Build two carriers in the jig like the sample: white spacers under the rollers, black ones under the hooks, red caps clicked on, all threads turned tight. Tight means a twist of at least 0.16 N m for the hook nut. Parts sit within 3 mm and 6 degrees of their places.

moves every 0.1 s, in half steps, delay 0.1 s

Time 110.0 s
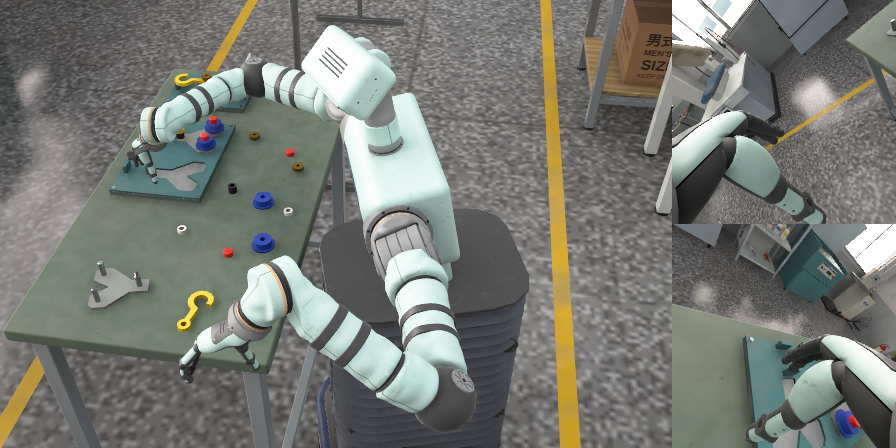C542 R377784607497600497437500578074t512496605i518583605m503583606e445742648 L451738426501600500599499513081t513510603i518411604m503411605e534732409

R491498378500468498500
R491498378500468500500
R491496378502466500500
R491496378502468500500
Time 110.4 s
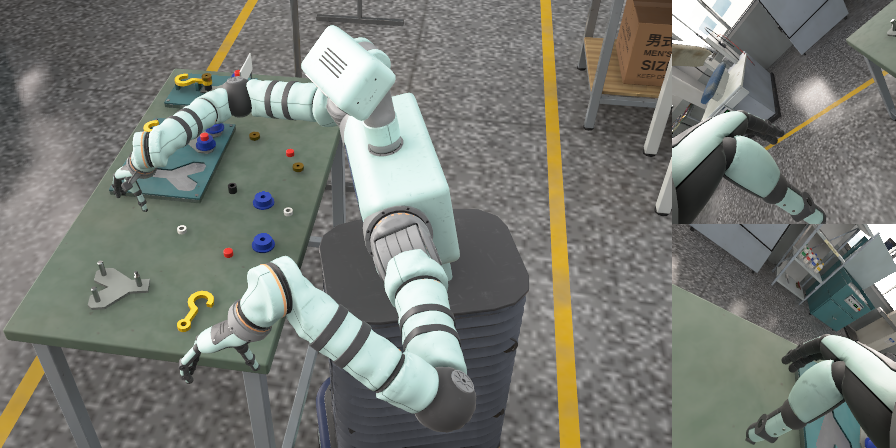C542 R374783580499600498420500560074t512496605i518583605m503583606e436745632 L451738426501600500599499513081t513510603i518411604m503411605e534732409

R489498377500470500500
R489502377500474500500
R490506380500480500500
R491518390500484502500
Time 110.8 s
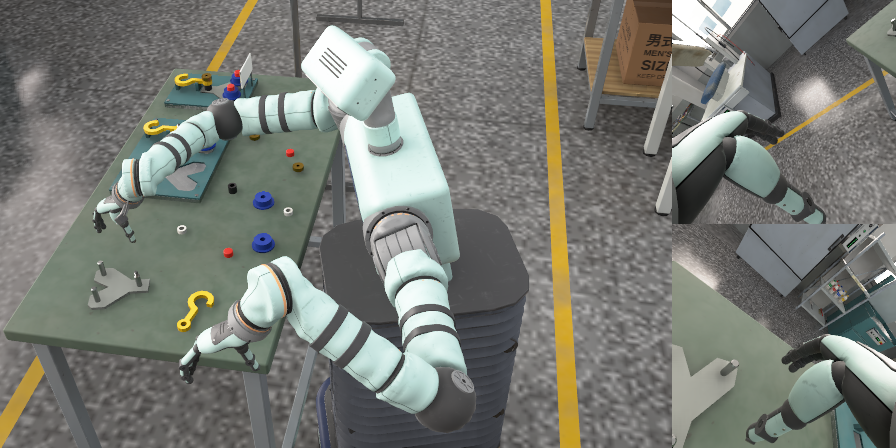C542 R371784552500600500409500541074t512496605i518583605m503583606e430747611 L451738426501600500599499513081t513510603i518411604m503411605e534732408

R493532406500486502500
R494538439498490502500
R498538473498494502500
R501526494
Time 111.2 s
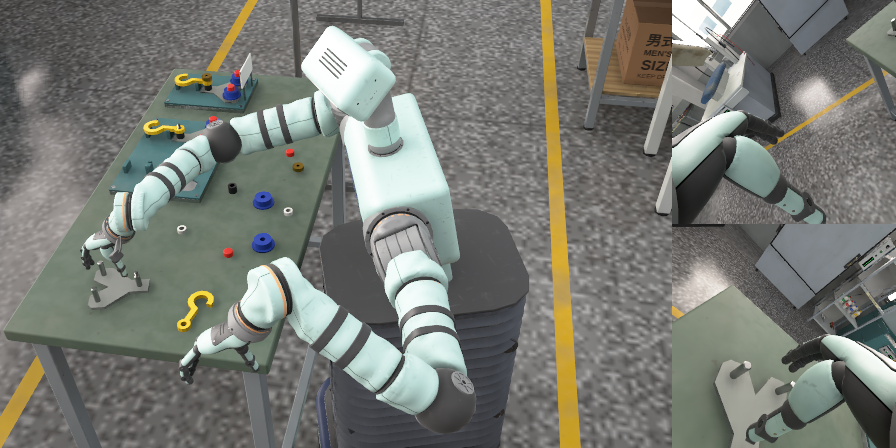C542 R369791534500600500405500533074t512496605i518583605m503583606e430749592 L451738426501600500599500513081t513510603i518411604m503411605e534732409

hold
hold
R502496502500500500500
hold
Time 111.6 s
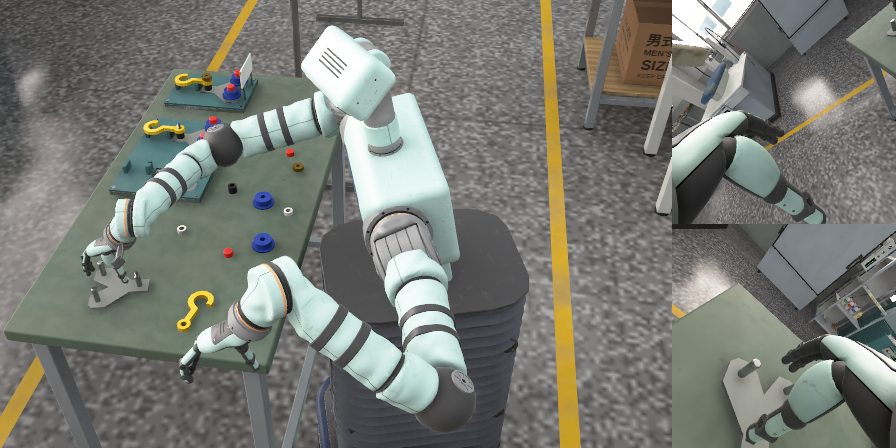C542 R369794533500600500405500532074t512496605i518583605m503583606e431750591 L451738426501600500599500513081t513510603i518411604m503411605e534732409

R502498502
R501510504
R501526504
R501538504
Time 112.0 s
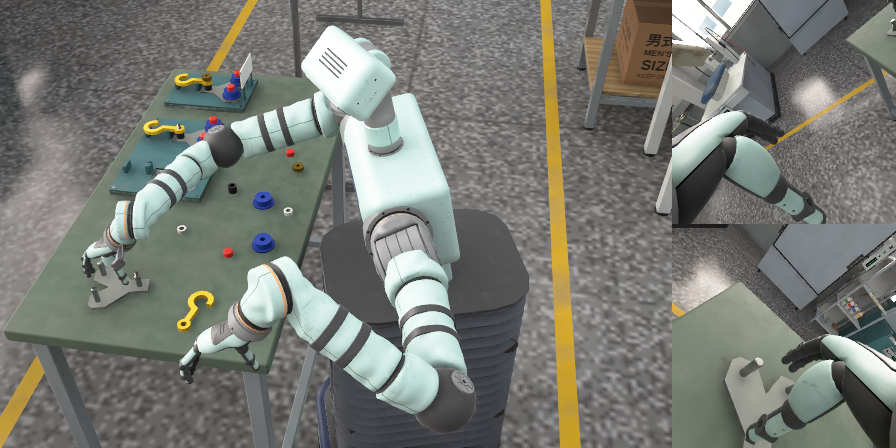C542 R369796533500600500405500532074t512496605i518583605m503583606e431751590 L451738426501600500599500513081t513510603i518411604m503411605e534732408

R502546502
R502542502
R504532503
R503518505
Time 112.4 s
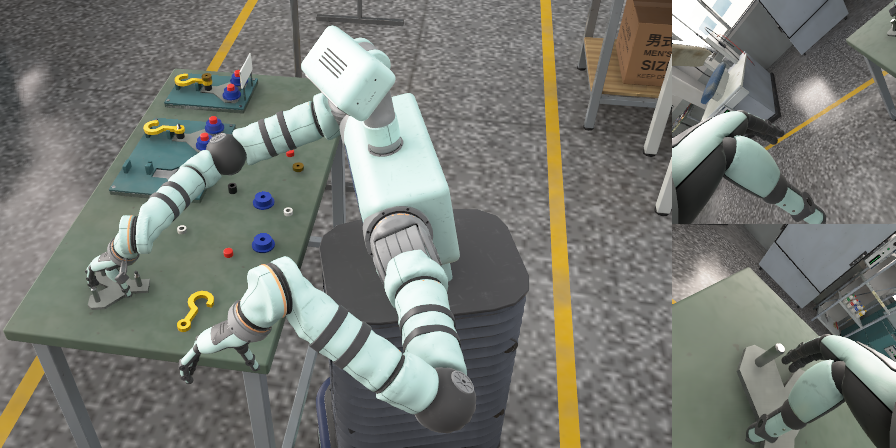C542 R369806533500600500405500532074t512496605i518583605m503583606e432755589 L451738426501600500599500513081t513510603i518411604m503411605e534732409

hold
R502502502
Ri500499500m500499500
Rt501504500i500495500m500495500
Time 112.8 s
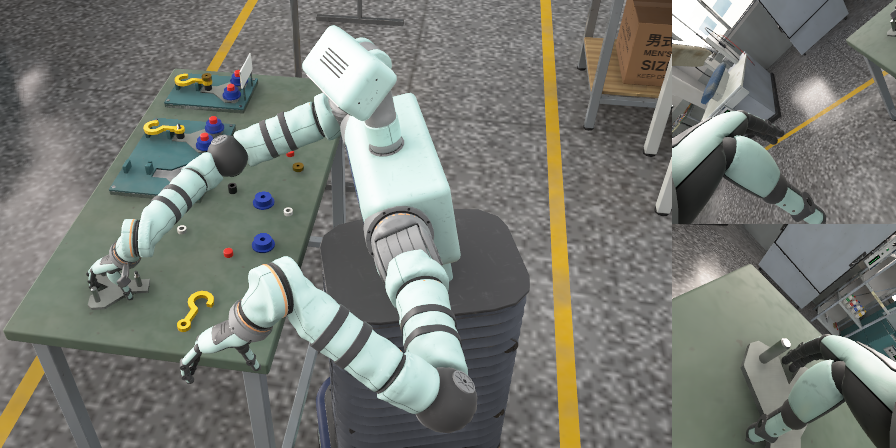C542 R369807533499600500405499532074t512496605i518583605m503583605e433757589 L452738426500600500599500513081t513510603i518411604m503411605e534732409

hold
Ri500496500m500494500
Rt500504500i500495500
Rt500505500m500494501
Ri500495500m500494501
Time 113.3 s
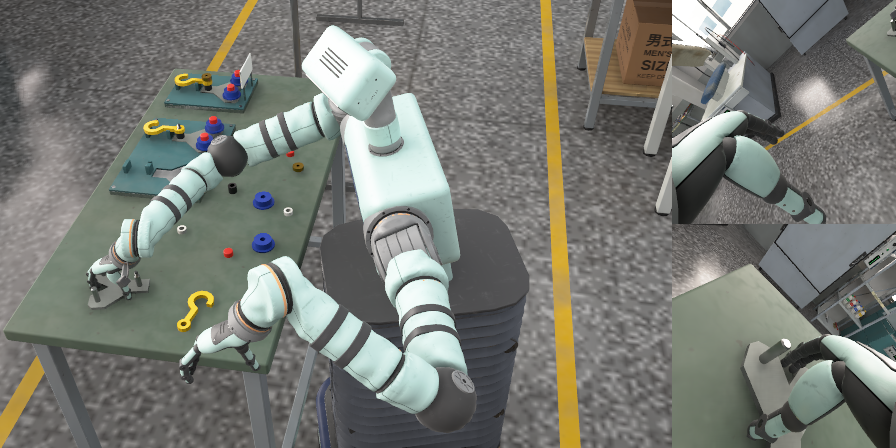C542 R369807533499600500405499532067t513499605i518577605m503580605e433757589 L452738426501600500599500513081t513510603i518411604m503411605e534732409

Rt500505500i500495500
Rt500505500i500495500
Rt500505500i500501500m500495500
Rt500501500
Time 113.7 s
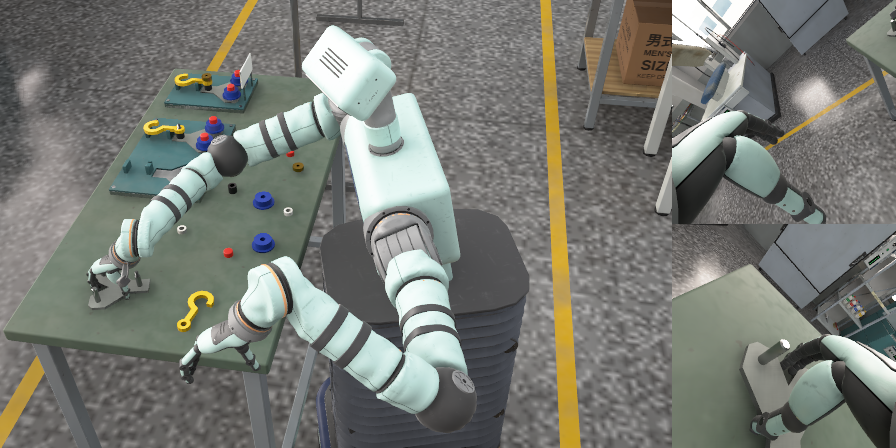C542 R369807533499600500405499532059t513503604i518572605m503578605e433757589 L452738426501600500599500513081t513510603i518411604m503411605e534732409

Rm500495500
Rm500495500
hold
Rm500495500
Rm500495500
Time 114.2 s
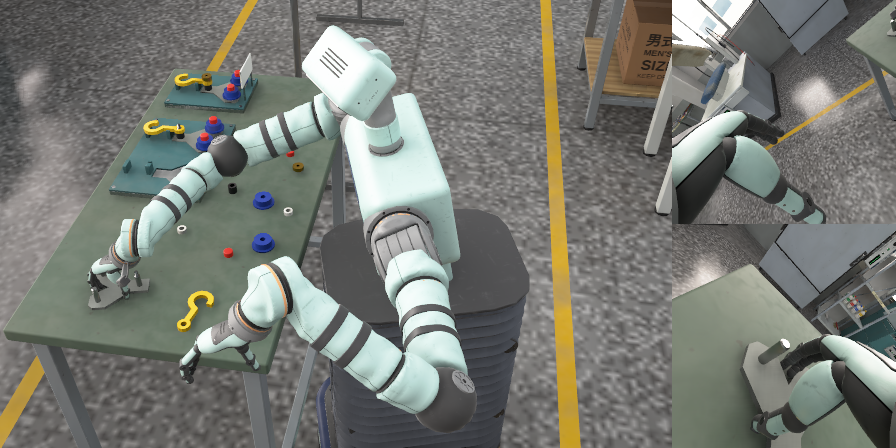C542 R369807533499600500405499532057t512504604i518573605m503573605e433757589 L452738426500600500599500513081t513510603i518411604m503411605e534732409

Rm500495500
Rm500495500
Rm500495500
hold
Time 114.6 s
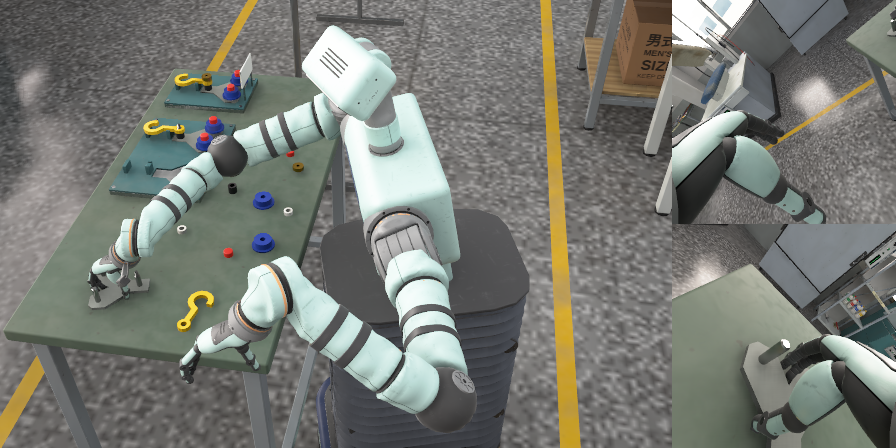C542 R369807533500600500405500532054t512504604i518573605m503568605e433757589 L452738426500600500599500513081t513510603i518411604m503411605e534732409

Rm500496500
Rm500496500
Rm500496500
Rt500499500m500496500
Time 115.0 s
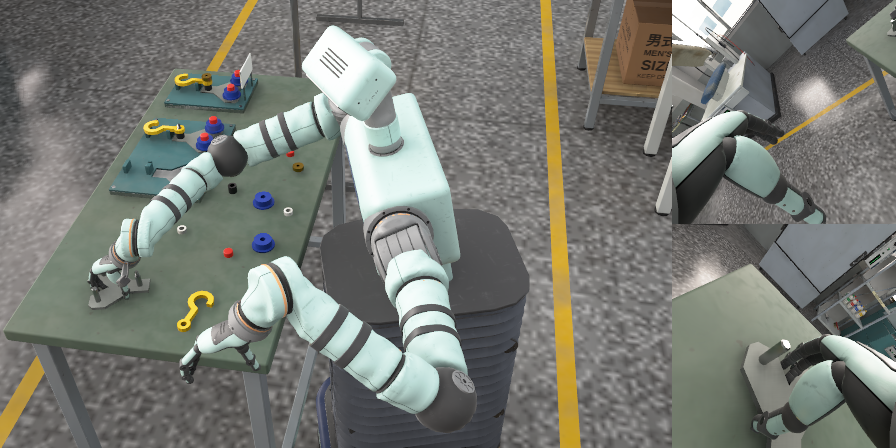C542 R369807533500600500405500532052t512504604i518574605m503564605e433757589 L452738426500600500599500513081t513510603i518411604m503411605e534732409

Rm500496500
Rt500502500i500499500m500501500
Rt501510500i500495500m500499500
Rt501518499i500490499m500497499
Rt501522498i500487499m500494499
Rt501520498
Rt501521497i500487499m500492498
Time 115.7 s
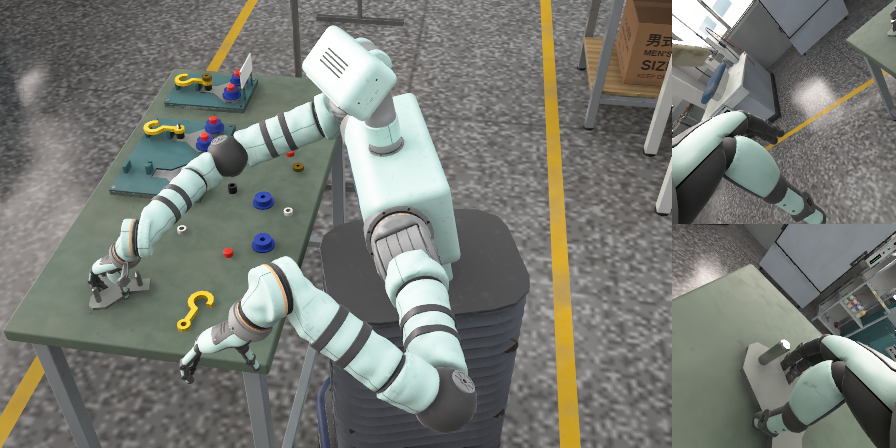C542 R369807533500600500405500532048t513507604i517571605m503563605e433757589 L452738426500600500599500513081t513510603i518411604m503411605e534732409

Rm500491498
Rt501521497i500487499
hold
R503484505
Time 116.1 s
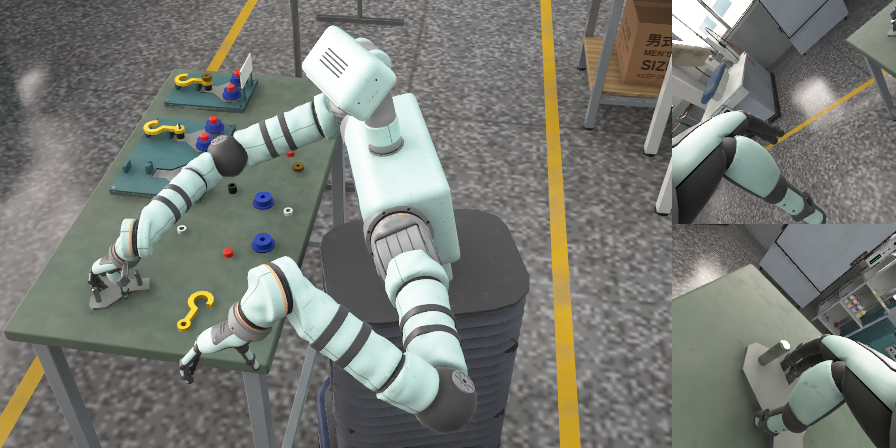C542 R369807533500600500405500532046t513507604i517570605m503562605e433757589 L452738426500600500599500513081t513510603i518411604m503411605e534732409

R503460505e491478505
R502424502
R502394500
R504400503
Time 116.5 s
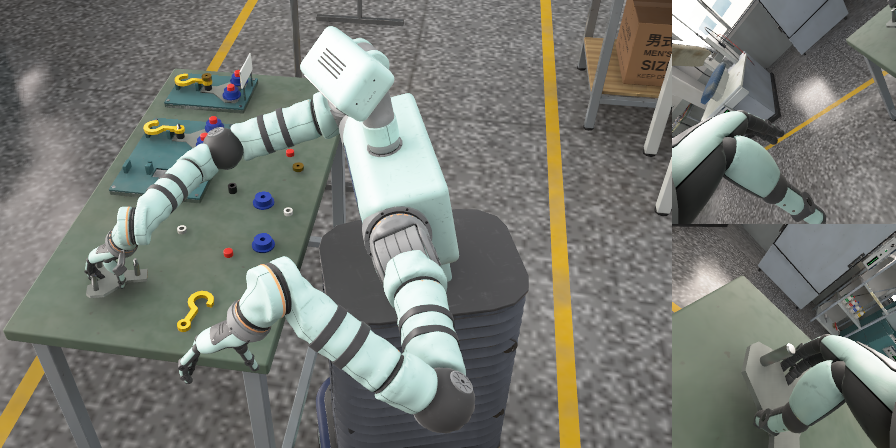C542 R369796534500600500405500532045t512508604i518569605m503562605e431752591 L451738426501600500599499513081t513510603i518411604m503411605e534732408

R504428503
R502458502
hold
hold
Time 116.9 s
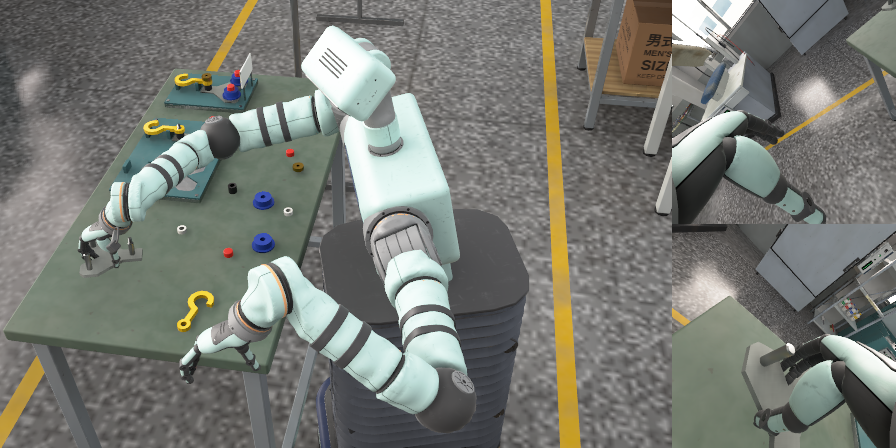C542 R369783533500600500405500532045t512508604i518569605m503562605e430746591 L451738426501600500599500513081t513510603i518411604m503411605e534732409

hold
hold
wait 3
R503496505
hold
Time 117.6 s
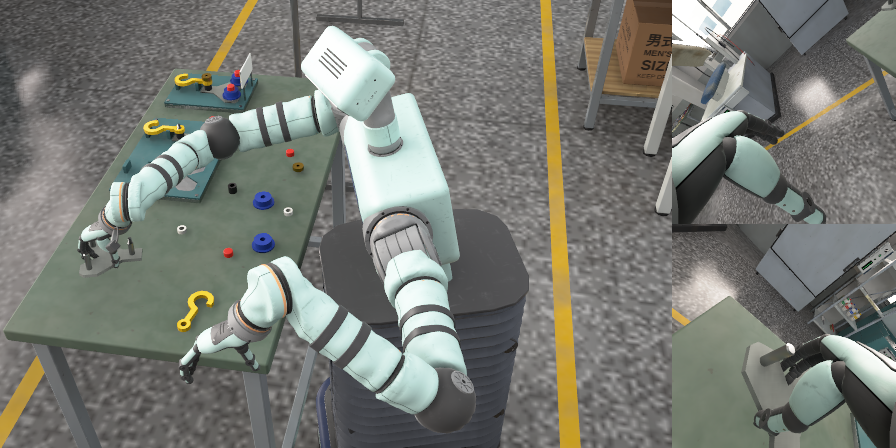C542 R369784533500600500405500532045t512508604i518569605m503562605e430746591 L451738426501600500599500513081t513510603i518411604m503411605e534732409

hold
hold
B498498502
B494493508
B489486515
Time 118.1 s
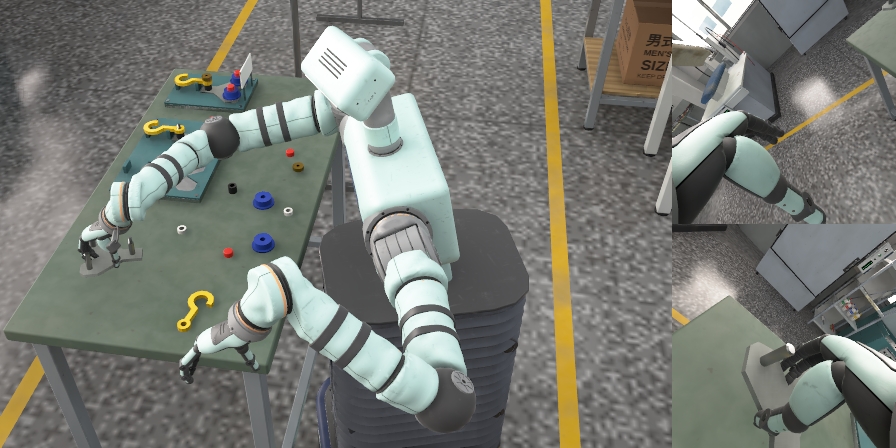C542 R369784533500600500405500532045t512508604i518569605m503562605e430746592 L452738426501600500599499513081t513510603i518411604m503411605e535732409

B483479522
B478473528
B473467534
B470461540
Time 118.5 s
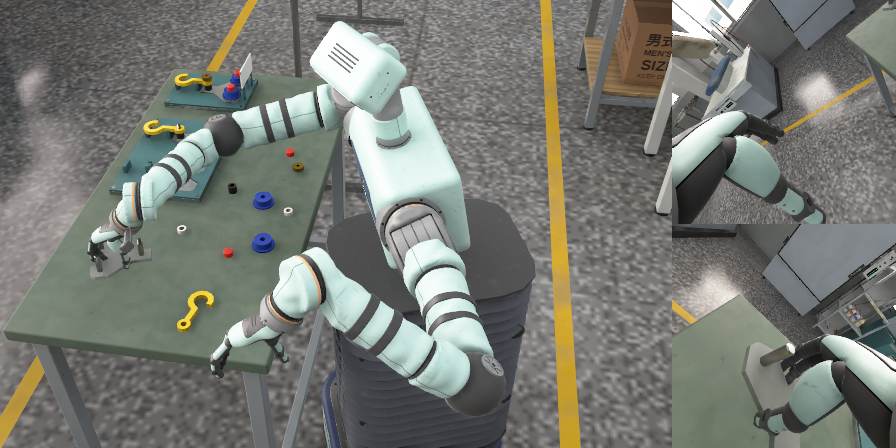C542 R376784532500600500403500526045t512508604i518569605m503562605e433746595 L465738431501600500598499520081t513510603i518411604m503411605e549732419

B467457544
B464453548
B461450552
B459447554
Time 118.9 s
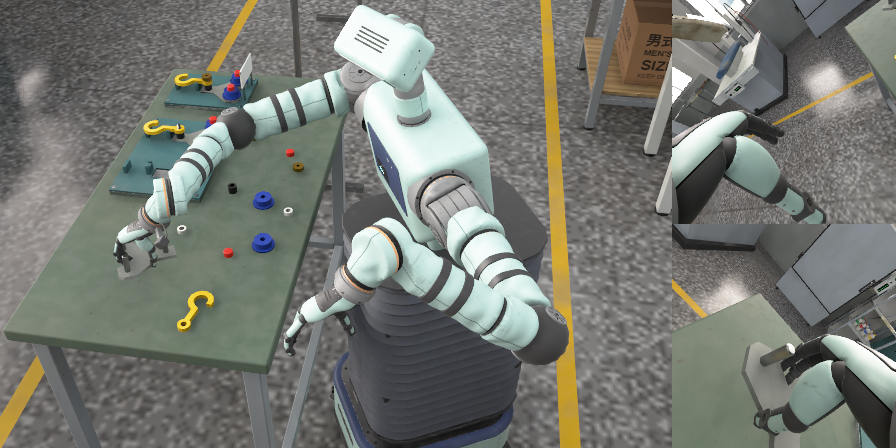C542 R390784532500600500401500513045t512508604i518569605m503562605e438746601 L492738443501600500595499533081t513510603i518411604m503411605e577732443

B459446555
B458445556
B458446556
B459447555
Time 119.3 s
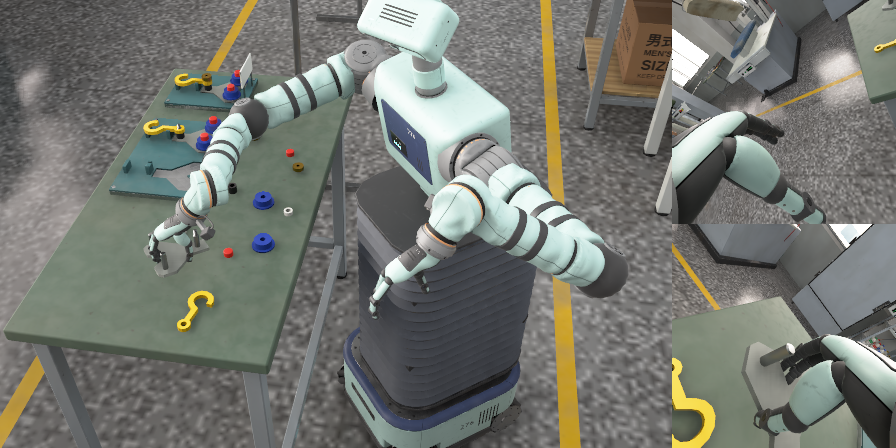C542 R409783535500600500400500496045t512508604i518569605m503562605e444746611 L525738464500600500588500548081t513510603i518411604m503411605e608732478

B461449552
B464452549
B466456546
B469460541
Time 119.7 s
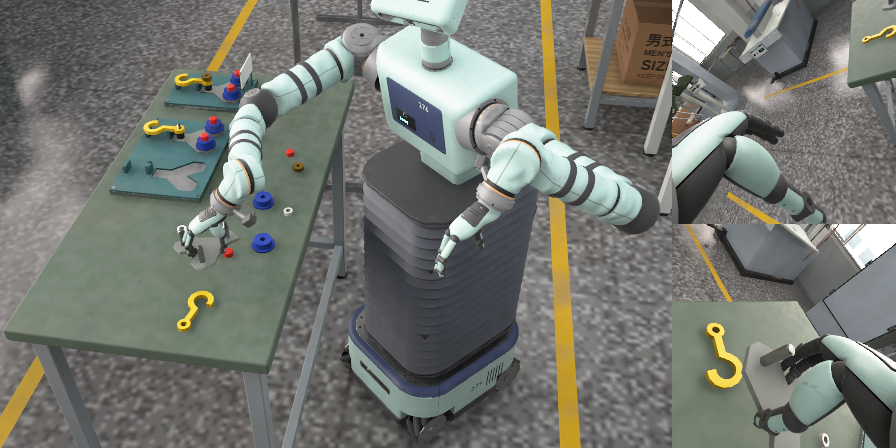C542 R426783540500600500402500480045t512508604i518569605m503562605e448746620 L551738489500600500579500562081t513510603i518411604m503411605e631732516

B473465536
B477471530
B482478523
B487484516
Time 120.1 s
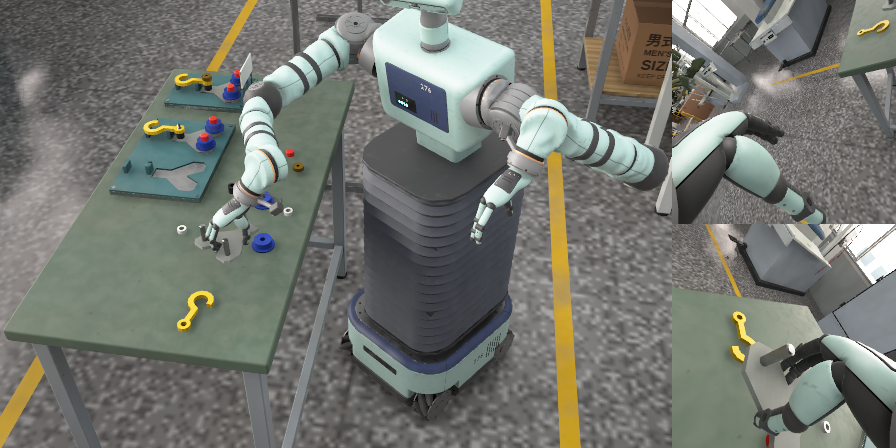C542 R437783545500600500405500469045t512508604i518569605m503562605e450746627 L567738509501600500571500570081t513510603i518411604m503411605e644732545

B492491510
hold
hold
B500499501
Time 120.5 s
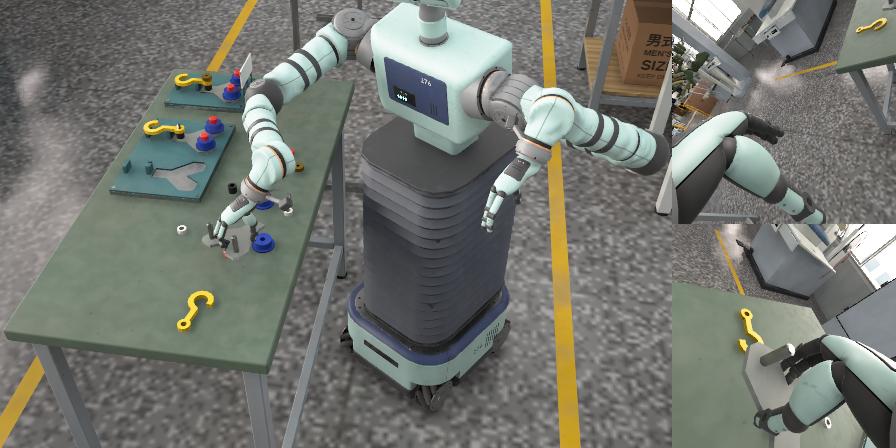C542 R440784547500600500406500465045t512508604i518569605m503562605e451746630 L571738516501600500569500573081t513510603i518411604m503411605e647732554

Rt503521498m501491497 B499498502
B498497503
B497497503
B496496504
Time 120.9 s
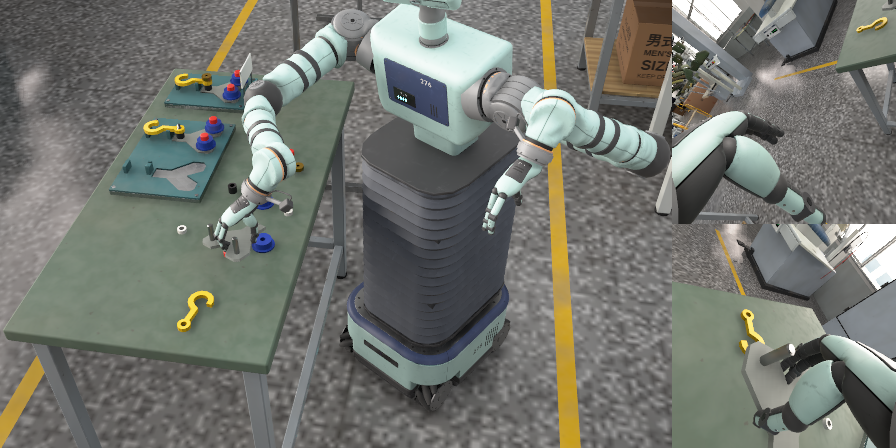C542 R440784547500600500406500465045t513508605i518569605m504562605e450746630 L572738516501600500568499573081t513510603i518411604m503411605e647732555

B496495505
B496495506
Rt500520497 B496495506
B495494506
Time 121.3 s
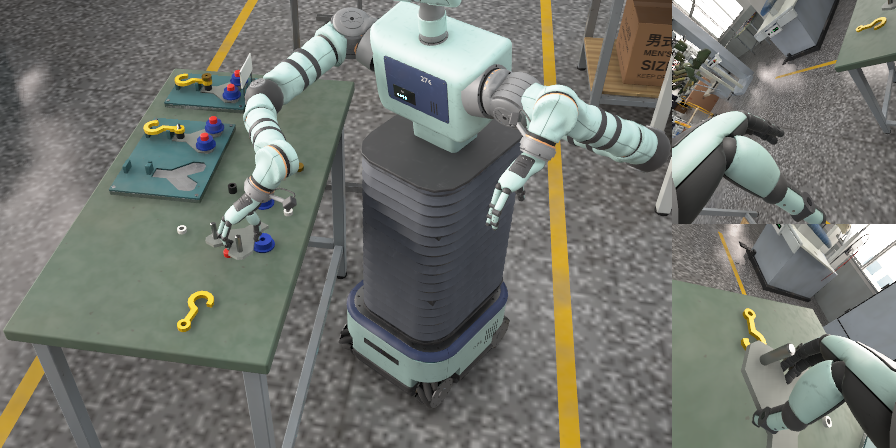C542 R442784548500600500407500463045t514508605i518569605m504562605e451746631 L574738519501600500567500574081t513510603i518411604m503411605e649732559

B494493507
B494493507
R501494504 B494493507
B494492508
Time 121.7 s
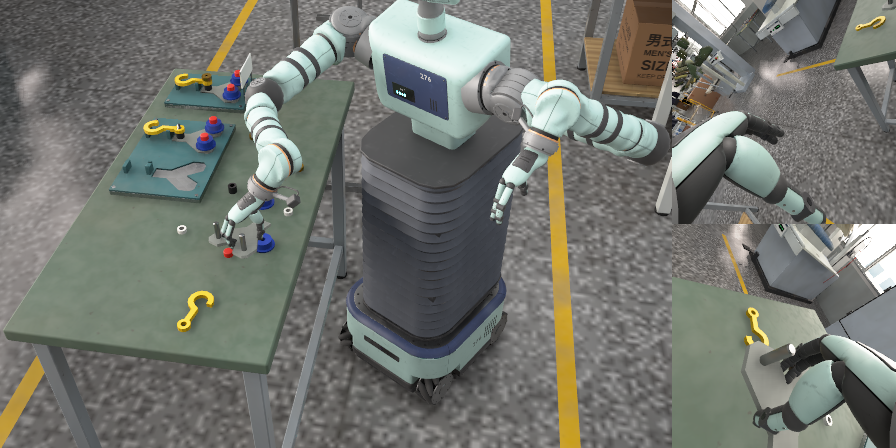C542 R444784549500600500408500462045t513508605i518569605m504562605e451746632 L576738523501600500566500575081t513510603i518411604m503411605e650732564

B493492509
B493492509
B493492508
B493492508
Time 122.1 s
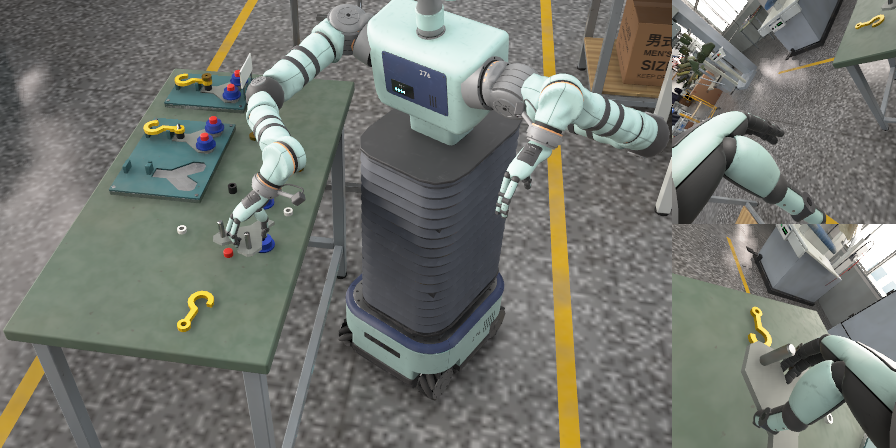C542 R446784550500600500409500459045t513508605i518569605m504562605e451746634 L579738528501600500564499577081t513510603i518411604m503411605e652732571

B493492509
B494492509
B494492508
B494492508
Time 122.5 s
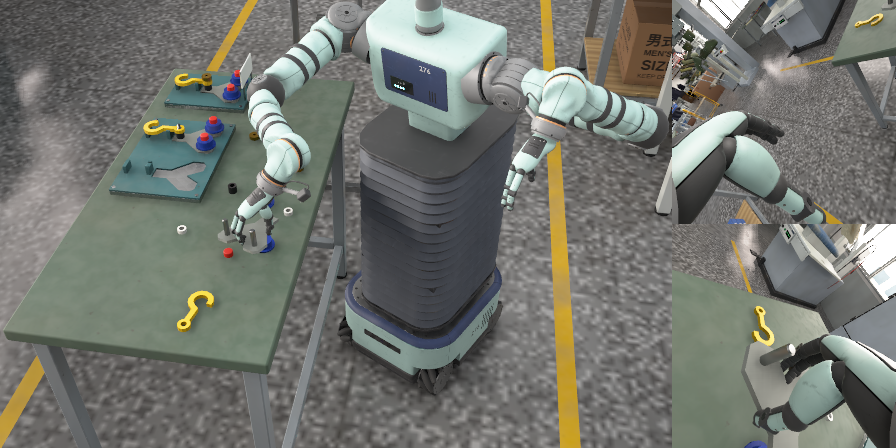C542 R448784552500600500410500457045t513508605i518569605m504562605e451746636 L582738533501600500562500579081t513510603i518411604m503411605e654732578

B494493508
B494493508
B494493507
B494494506
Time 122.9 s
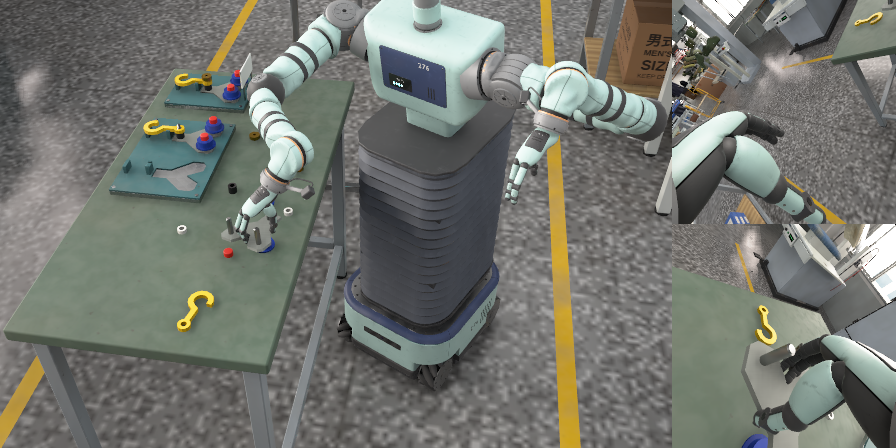C542 R450784554500600500411500455045t513508605i518569605m504562605e451746637 L585738538501600500560500580081t513510603i518411604m503411605e655732585

B495494506
B496495506
B496495505
B497496504
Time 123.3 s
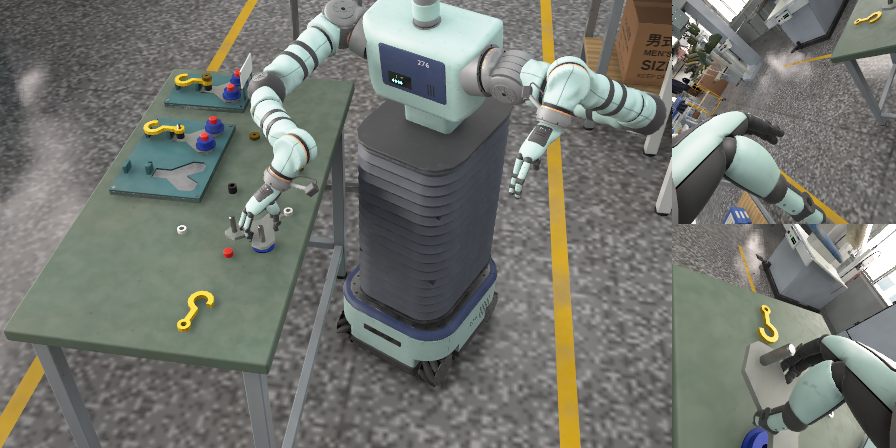C542 R452783555500600500412500453045t513508605i518569605m504562605e451746639 L587738542501600500558500581081t513510603i518411604m503411605e656732590

B497497504
B498497503
B498498502
hold
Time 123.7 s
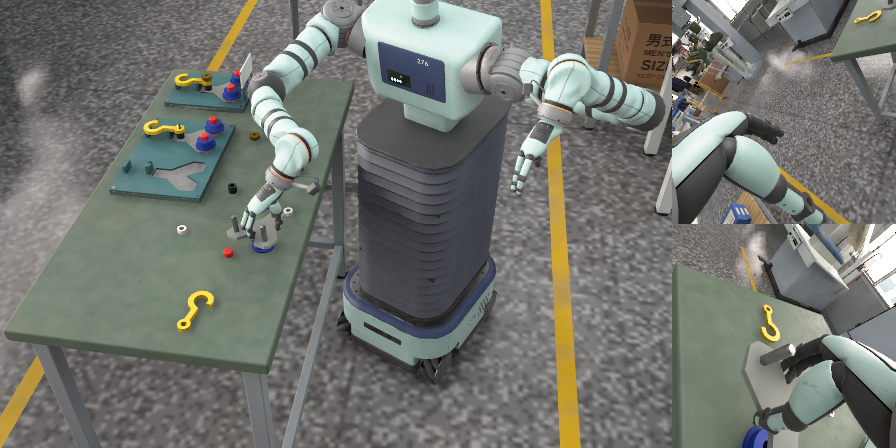C542 R453784556500600500412500452045t513508605i518569605m504562605e451746639 L588738544501600500557500582081t513510603i518411604m503411605e657732593

B499499501
hold
hold
hold
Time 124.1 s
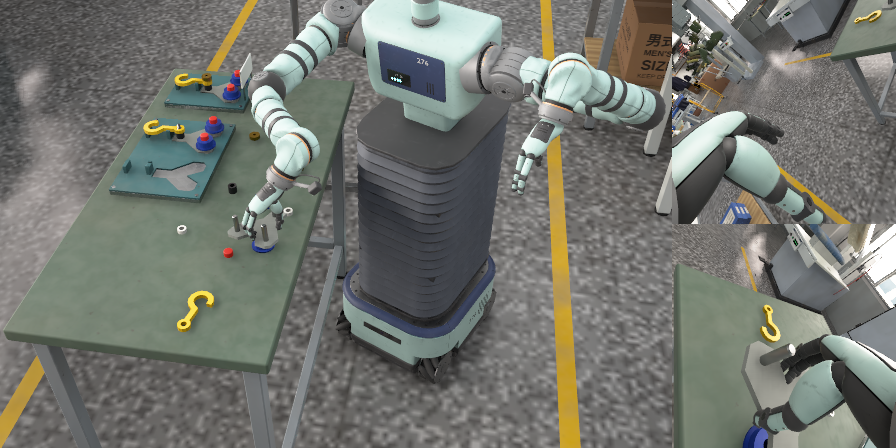C542 R454784556500600500413500452045t513508605i518569605m504562605e451746640 L588738544501600500557499582081t513510603i518411604m503411605e657732594

hold
hold
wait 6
Rm499490496
hold
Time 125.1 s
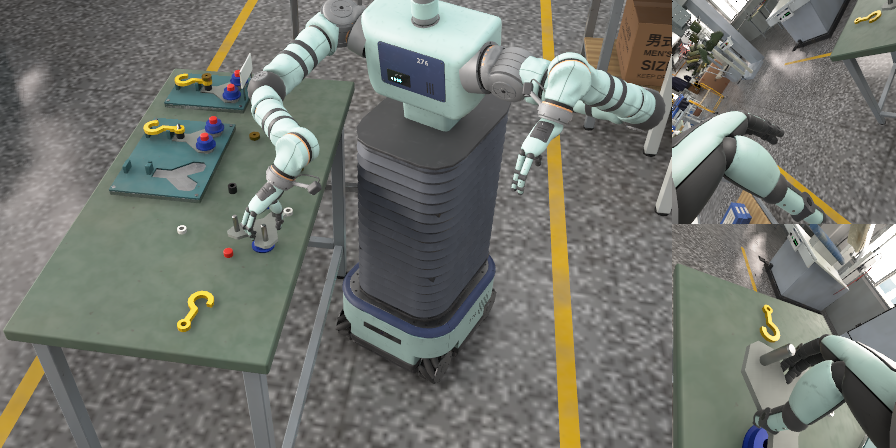C542 R453784556500600500413500452045t513508605i518569605m504562605e451746640 L588738545501600500557500582081t513510603i518411604m503411605e657732594

hold
hold
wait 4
R497496506500498500500
R487496520500490500500
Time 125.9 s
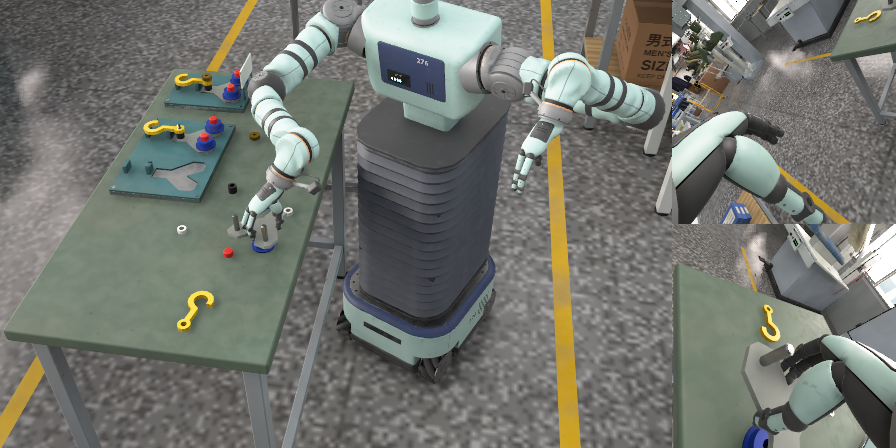C542 R453784556500600500413500452045t513508605i517569605m503561605e451746640 L588738545501600500557500582081t513510603i518411604m503411605e657732594

R474494539500480500500
R455494564500464500500
R437496588500446500500
R429496603500436500500
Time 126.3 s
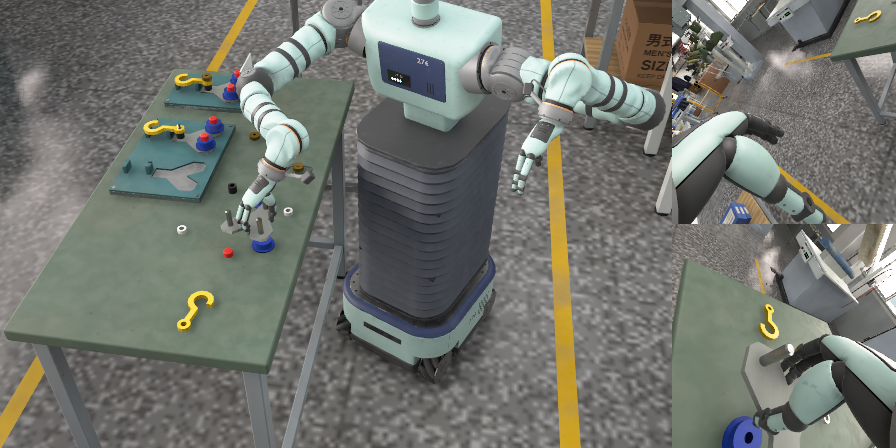C542 R448783564500600500421500438045t513508605i517569605m503561605e441748649 L588738544501600500557499582081t513510603i518411604m503411605e657732594

R425496607500430498500
R425496607502428498500
R424496609502428500500
R422496608500428500500
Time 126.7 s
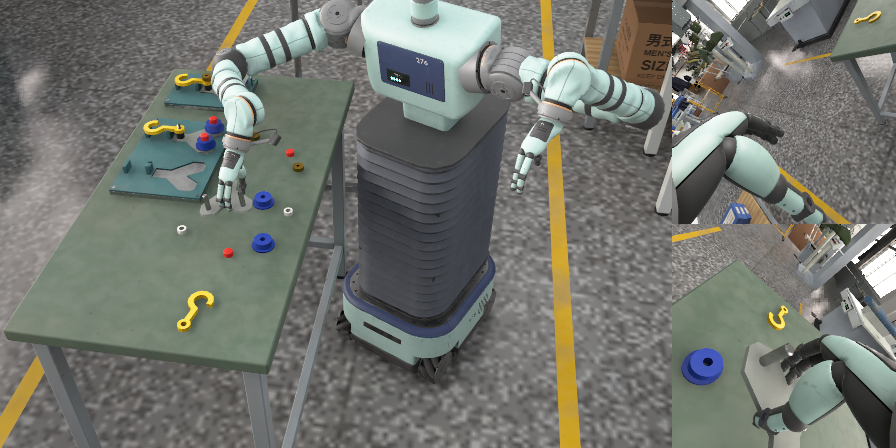C542 R432784586500600500463500407045t513508605i517569605m503561605e423750680 L588738545501600500557500582081t513510603i518411604m503411605e657732594

R421496606500428500500
R421496606500430500500
R423496606500430500500
R423496606500428500500
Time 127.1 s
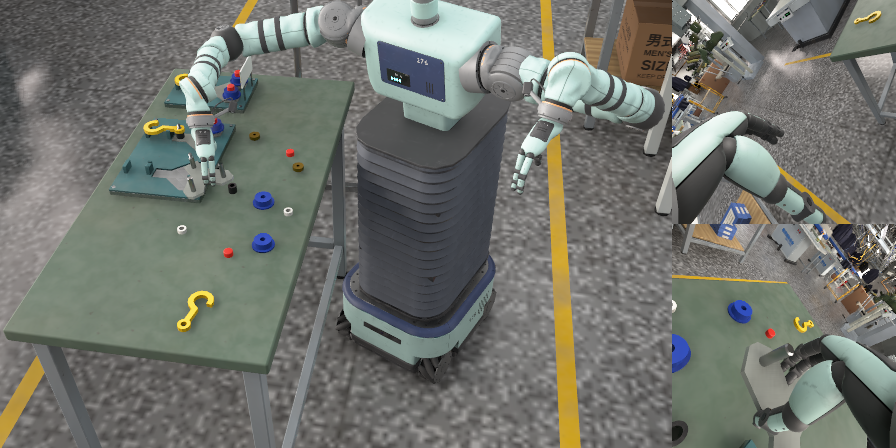C542 R415784609500600500516500401045t513508605i517569605m503561605e420747704 L588738545501600500557500582081t513510603i518411604m503411605e657732594

R423500604502428500500
R430512597502434500500
R440522585500442498500
R460528557500458500500
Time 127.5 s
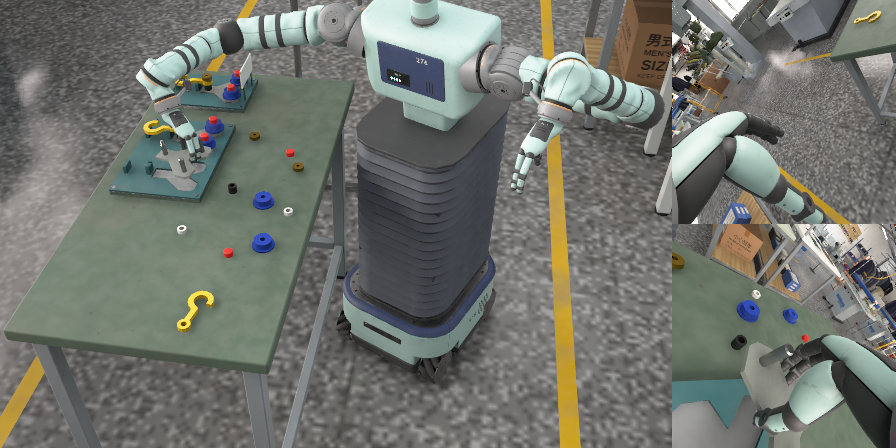C542 R399785632500600500564500423045t513508605i517569605m503561605e420747709 L588738545501600500557500582081t513510603i518411604m503411605e657732594

R482528530502474500500
R494516511502488500500
hold
R502496502
